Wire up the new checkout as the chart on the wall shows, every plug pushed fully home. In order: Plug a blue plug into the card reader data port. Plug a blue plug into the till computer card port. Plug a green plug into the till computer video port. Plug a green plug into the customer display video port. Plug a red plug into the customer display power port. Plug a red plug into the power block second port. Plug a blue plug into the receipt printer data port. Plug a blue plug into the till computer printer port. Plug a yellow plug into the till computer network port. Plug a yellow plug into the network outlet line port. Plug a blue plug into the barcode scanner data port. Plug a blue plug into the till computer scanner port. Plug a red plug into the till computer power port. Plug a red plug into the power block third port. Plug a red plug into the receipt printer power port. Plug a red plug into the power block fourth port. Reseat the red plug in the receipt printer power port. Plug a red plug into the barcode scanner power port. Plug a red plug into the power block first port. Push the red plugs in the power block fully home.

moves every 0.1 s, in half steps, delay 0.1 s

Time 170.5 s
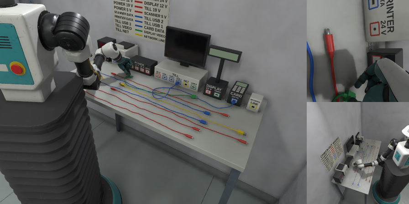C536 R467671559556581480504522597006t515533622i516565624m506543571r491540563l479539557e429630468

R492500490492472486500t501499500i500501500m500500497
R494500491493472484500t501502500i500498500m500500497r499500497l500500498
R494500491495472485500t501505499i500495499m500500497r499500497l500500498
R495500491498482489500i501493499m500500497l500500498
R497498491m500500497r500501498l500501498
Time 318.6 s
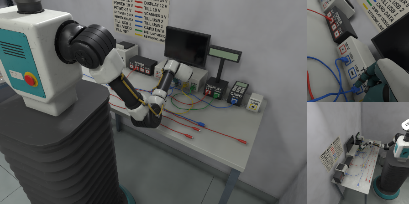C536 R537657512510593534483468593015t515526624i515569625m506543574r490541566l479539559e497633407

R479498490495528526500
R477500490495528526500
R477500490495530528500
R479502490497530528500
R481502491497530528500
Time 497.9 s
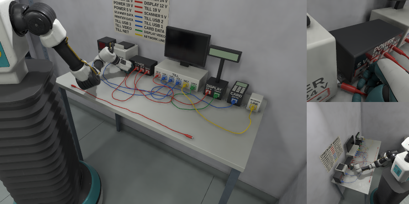C536 R462677582502589546600500496002t518534606i518559608m506543574r490540566l479539559e424635480

Ri501495500
Rt500502500i501495500
Rt499503500i500495500
Rt500501499i500498499
Rt500507496i501493495m500500497r500500498l500500498
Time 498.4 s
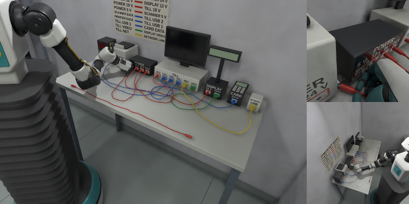C536 R462677582502588547600500496000t518536606i519554608m506543574r490540566l479539559e424635480

Rt502512493i503488492r500500497
Rt502514493i503487492m500500497l501500497
Rm500500497r500500497
Rm500500497r500500497l501501498
Rt501512493i502488492m500500497r500500497l500500498
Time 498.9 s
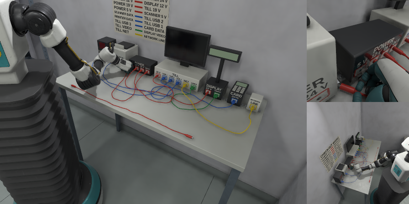C536 R462677582502589547600500496000t518537606i519553608m507543570r490540562l479539556e424635480

Rt501508496i502491495m500500497r500500497l500500498
Rt500506497i501493496m500500497l500500498
Rm500500497r500501497l500501498
Rm500500497l500501498
R498498498m500501498
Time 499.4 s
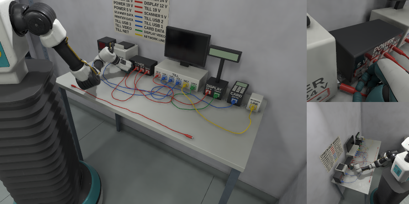C536 R462677582502589547600500496000t518537606i519553608m507544564r491541557l479540552e424635480

R495496493t501507497r499501499l500501499
R488494486i502492496m500501499l500501499
R481494478t501508496i502492495r499501499
R476496473r500501499
R473496469t500507497i499493496
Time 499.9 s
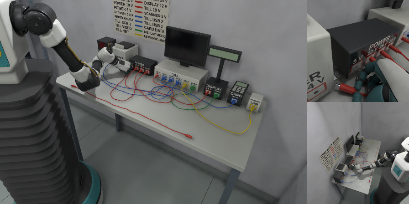C536 R459676578502588547600500496000t517537606i522552608m507545563r490542556l478542551e424636476

R473498467
R473498469r500501500
R475498469t502507496
R473496469
R475496471
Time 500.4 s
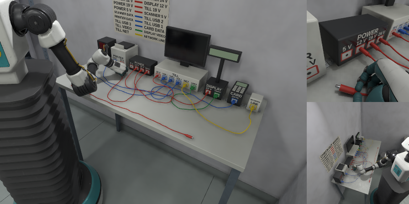C536 R453676570502588547600500496000t517537607i520552608m507545563r490543556l478542551e421638468

R483498481t501504497i500497497m500500502r500499502l500499501
Rt501498499i499505499m500499506r500498506l500499503
Rt501494501i498511500m500497509r500498505l501497506
Rt500494500i498511500m500499508r500499507l501498507
Rt500495500m500500505r500499505
